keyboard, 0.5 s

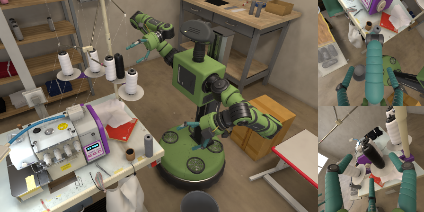R -136 505 999, -80 26 -54, -55 2 83, 92. L 113 646 580, -68 70 22, -30 -54 79, 102. Camera 1621, 0 65 76, 100 0 0

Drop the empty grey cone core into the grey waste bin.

L> a74 f3 w41 k4 e9 l5
